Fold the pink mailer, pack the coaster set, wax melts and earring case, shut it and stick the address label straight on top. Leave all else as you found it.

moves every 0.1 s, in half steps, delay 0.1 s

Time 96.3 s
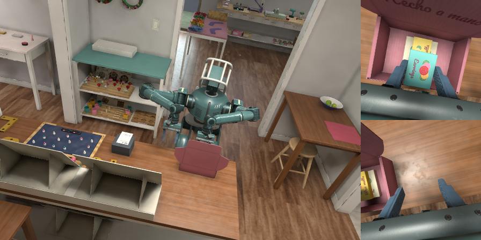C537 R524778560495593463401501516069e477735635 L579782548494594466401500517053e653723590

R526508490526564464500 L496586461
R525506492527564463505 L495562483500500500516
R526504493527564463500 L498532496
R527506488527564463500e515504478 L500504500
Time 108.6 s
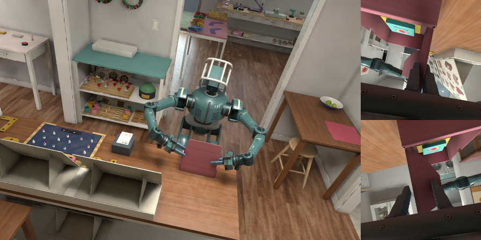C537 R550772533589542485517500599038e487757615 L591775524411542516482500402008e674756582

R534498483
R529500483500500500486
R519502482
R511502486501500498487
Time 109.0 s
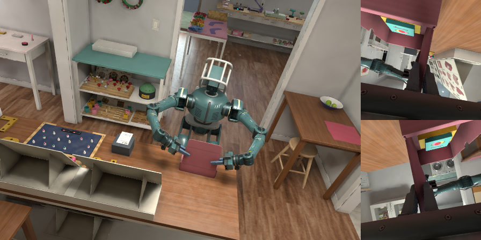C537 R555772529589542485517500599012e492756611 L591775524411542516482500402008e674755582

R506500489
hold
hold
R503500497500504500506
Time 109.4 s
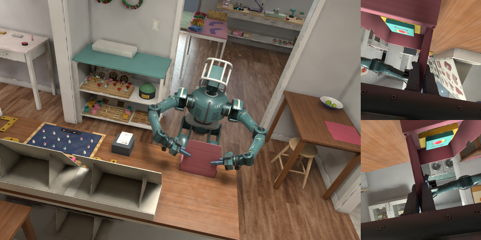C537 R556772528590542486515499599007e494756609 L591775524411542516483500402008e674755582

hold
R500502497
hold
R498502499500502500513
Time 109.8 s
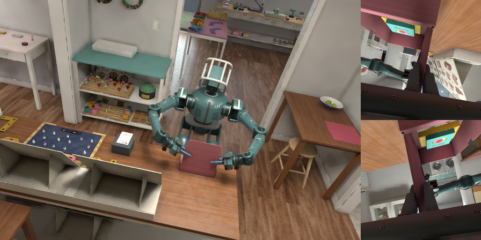C537 R557772528589542485516500599013e494756609 L590775524411542515483500401008e674755582

R497502507
R489500520500500500520
R457498527e465494528
R422494530499500502500
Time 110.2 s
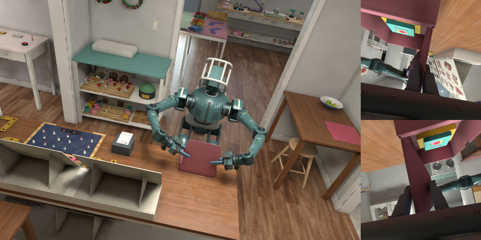C537 R555772530589542485517499599040e492757611 L590775524411542515483500401008e674755582

R402486529498502506500
R409476527496504515491
R454458522492508535500
R502444517489512555487
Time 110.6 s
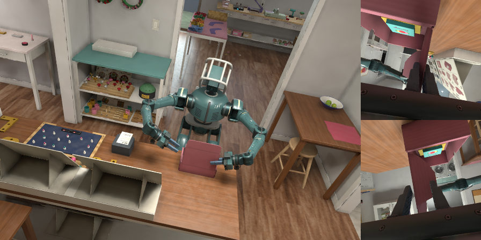C537 R536768536585549482519503598034e483754619 L590775524411542516483500402008e674755582

R527438514487514564500
R528438513487516564491e533396516
R526436513487516564500
R527434514487516564493
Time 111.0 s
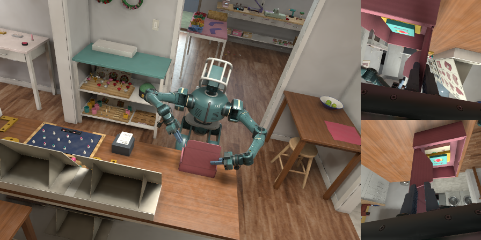C537 R540755539553579468524522595016e486735624 L590775524411542516483500401008e674755582

R528432510487516564500
R532432502488514562493
R545440479489512555500
R555452454491510544500
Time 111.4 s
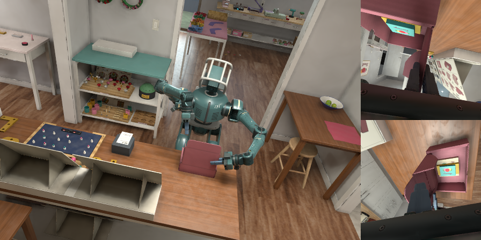C537 R547740540509590457519541589000e501716625 L590775524411542516483500401008e674756582

R557474435494506526500
R554494426
R546520427
R535550434500500500500
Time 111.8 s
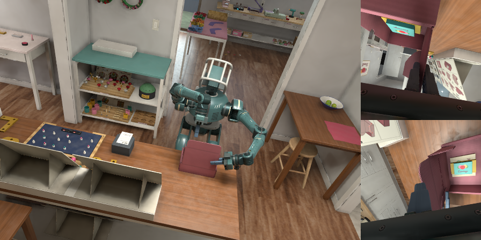C537 R558735526492588454515547587000e528713615 L590775524411542516483500401008e674755582

R522554451
R507532475
hold
hold
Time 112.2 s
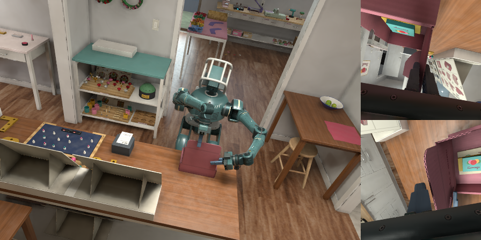C537 R562743518492588454515547587000e539721608 L590775524411542516483500402008e674755582

hold
R498500524501496498500
R498500547503492500510
R498502550506494499500
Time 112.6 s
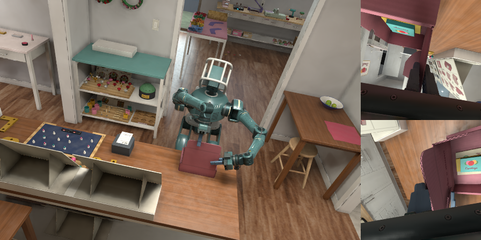C537 R562743521493589454513546588000e536720609 L590775524411542516483500402008e674755582

R503510538510498500524
R503518528514500498500
R501528521514500498524
R498540512514500498500
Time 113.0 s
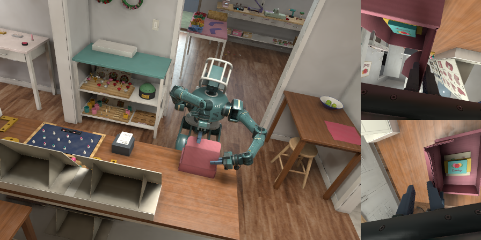C537 R563745529495591460512541591030e528716612 L590776525411543516481499402009e674756582

R497546500513500500517e499512492
R496548492
R496546489
R494542488
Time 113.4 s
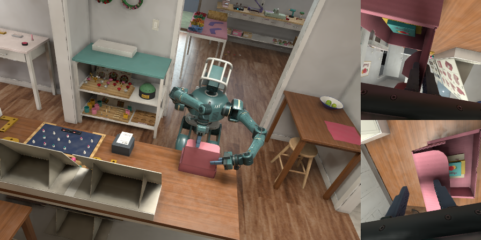C537 R563752529496594466512534593051e528718611 L590776524411542516482499402008e674755582

R496538486500500500493
R497534488
R496530489500500500491
R498526490
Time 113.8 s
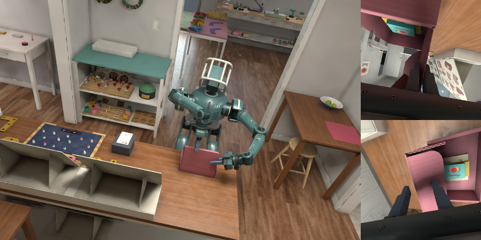C537 R562759528496594466512534593040e526721609 L590776524411542516483500402008e674755582

R496522492502500501506
R498516499507500501500
R501508508511500499508
R503496512512500497500
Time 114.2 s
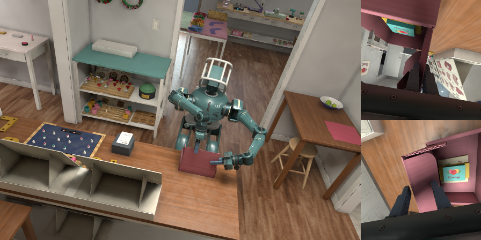C537 R562761527496595469513531594047e527722608 L590776524411542516483500402008e674755582

R503492515511500499500 L500500500500500500505
R502496510508500499500
L502500501500500500513
R501502498 L505500507
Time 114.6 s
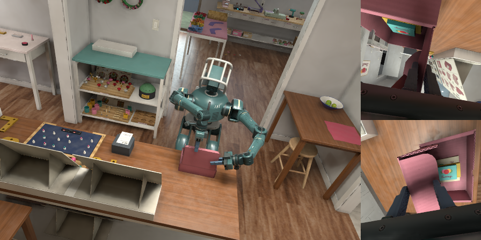C537 R562760530497597476513524596049e529723608 L590775524411542516483500402017e674755582

L516496513500500500520
L548480510
L580466503501500498512
L601472499499500494500
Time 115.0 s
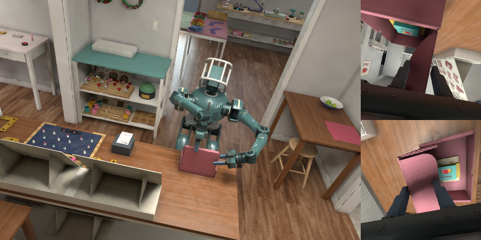C537 R562760530497597476513524596049e529723607 L597773526411542516483500402046e679755584

L598490502497500488516e546480526
L561520529495500468500e543466529
L518546558491500447524e535452530
L494558572489500437500e522444528
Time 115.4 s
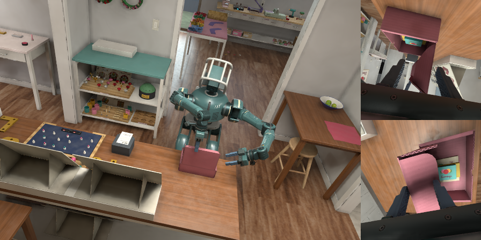C537 R563760530497597476513524596049e529723607 L613775532423562513483500401072e691747591

L491554569489500440500e505442522
L495534542493502464500
L499512514498502486500
hold
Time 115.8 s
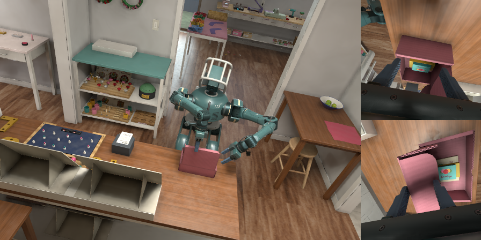C537 R563760530497597476513524596049e529723607 L612782542443582510483500401080e692740594

L500500500500500500500
hold
hold
L476526504500496500500
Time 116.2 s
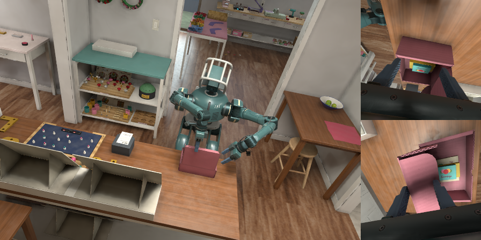C537 R563760530497597476513524596049e529723607 L612782542444582510483500401080e692739594

R503504500499500502495 L457550509500492500500
R515508510497500500500 L467556507
R529514521496500499494 L489544501
R527520534494500501500 L501526498
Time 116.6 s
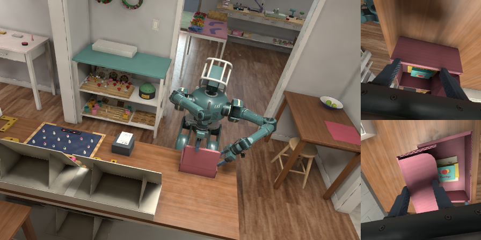C537 R564760532496597475513525596042e529722608 L606791543443582508487500401080e690741592

R520528542494498501500 L503524500
R511536544494500501500
R509542543493500499500e462482526
R507546542490500500500e464484525
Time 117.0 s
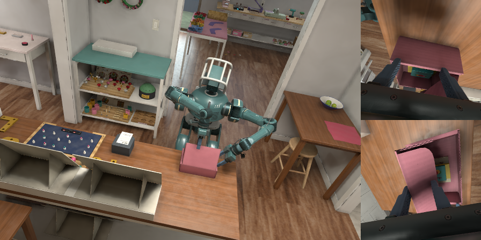C537 R567765541496595470512530595041e521718612 L606791543442581507487499401080e691742592

R507550536489500501500
R505552529488500503500
R504550524488500503500
R503548518487500500500
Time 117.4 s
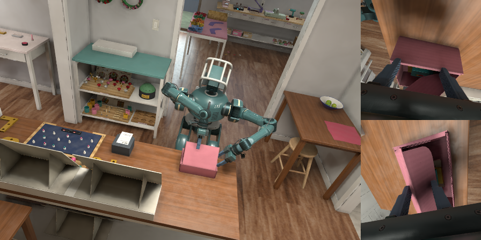C537 R569774549495592461511539591041e515715617 L606791543442581507487499401080e691742592

R502546514487502500500
R501542508489502501500
R500538503492500501504
R498532499
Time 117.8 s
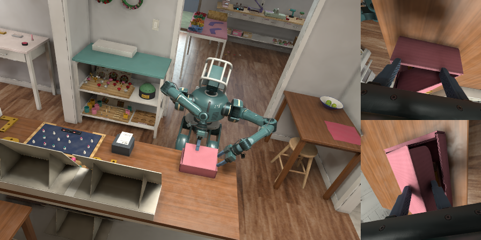C537 R569782553494588453511548587042e513714619 L606791543442581507487499401080e691742592

R498528499501500498507
R501518511511500499500
R504508524521500499512
R504512527520500498500
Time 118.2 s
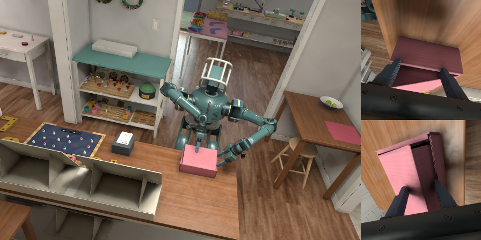C537 R570786555495590456511544589058e512716618 L606791543442581507487500401079e691742592

R502522520511500499503e500500500
R502528514500500500500e502496501
R502530507492502501500
R502534501487502500500
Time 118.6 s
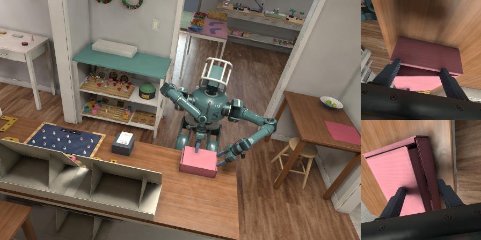C537 R570791559495592460512540591066e512716617 L606791543442581507487500401080e691742592

R500536500487500500500
R498534499492500501500
R500530497
R500520497502500501500
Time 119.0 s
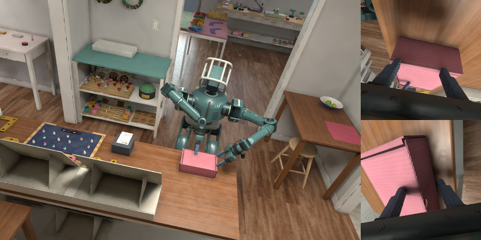C537 R570796560494588452512548587066e513716617 L606791543442581507487500401079e691742592

hold
hold
R497472500506500499487 L512480497498502496500
R490430502506500499482 L523444493495508493494
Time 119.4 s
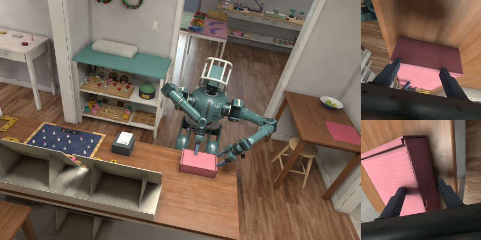C537 R570797560493587451512549586066e514716617 L607791543443581508487500401080e690742592

R454420512497500500500e450472552 L515432491486526489500e479464501
R415446526489500501494e425480568 L501456496478544482490
R392476529486500502500e409496575 L491478492473556479500
R391488530485500503500e407510577 L491484492470560476493
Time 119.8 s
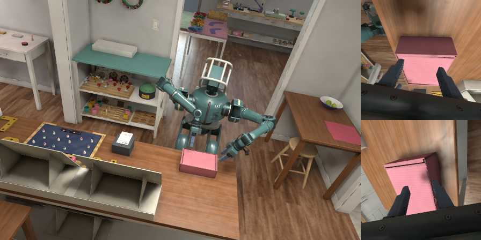C537 R558783563493585448512553584047e504712627 L609780542453587510464491407067e687737592

R391492530485500503500e400536576 L489484491469564475500
R391492528485502503495e390568573 L488484493469568475493
R388494518485502503500e393592573 L488484490469568475500
R387494510485502503500e409598578 L487482487468568477494
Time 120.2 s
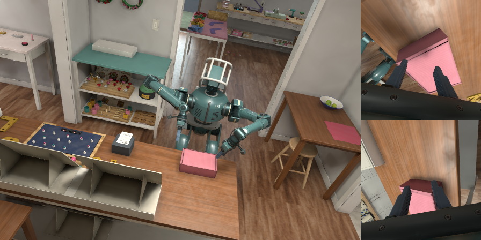C537 R535782569492578438511562578042e482720643 L607776540474596508423484439053e675732589

R384494504485502503500e425600584 L487482487468568477500
R385494503485502503497e441600586 L484482487467568474493
R386492511485502503500 L486482486467568474500
R387494522485502503500 L486482486470562476500
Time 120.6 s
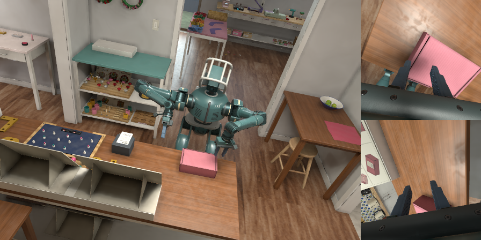C537 R511780571491571430510571570039e465741661 L604772537493599492401492488040e666728588

R391494533486502504500 L492488491481538485500
R395492541486502504496 L496496499494514495500
R399492552486502502500
R403494560485500503500e531620583
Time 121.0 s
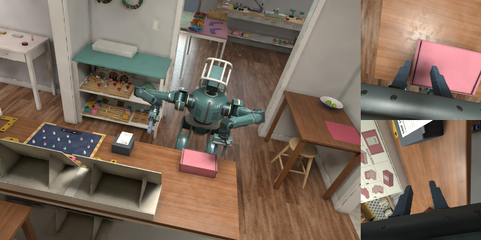C537 R488779578489562423509578562035e461765681 L602770535498598483401501512040e663726589

R403494563485500503500e541614574
R404494559483502502496e546596560 L501500498500500500500
R400494551483502502500e542572547
R403492538485500503500e532548531
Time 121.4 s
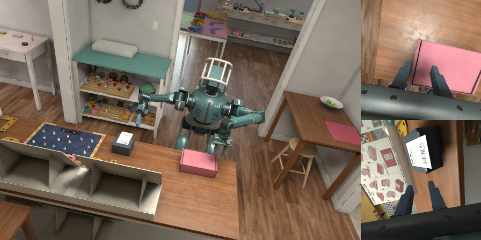C537 R467777591488552415508585551031e469789698 L602770535498598483401500512040e663726589

R438496520490500502500e517524514
R477498507e506508505
Re500502500 L500502500
hold
